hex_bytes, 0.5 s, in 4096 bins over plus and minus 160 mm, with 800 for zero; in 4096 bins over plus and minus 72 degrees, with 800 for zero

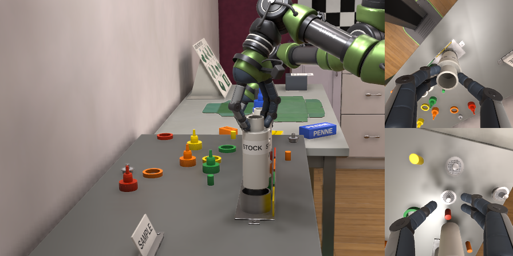R 181 432 1753, 2 100 0, 99 -2 13, 45, tips 0 -31 145, 12 31 146, -12 30 147. L 123 281 1203, 3 100 2, -84 3 -53, 29, tips 0 22 145, 12 -23 146, -12 -23 146. Base. Camera 483, -1 23 97, 100 3 0

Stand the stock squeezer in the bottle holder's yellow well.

8007E18DA800800800AB080081D7FF8007D37FE8007E17FD81580F852800800800E42800800800800800800800800800800800800
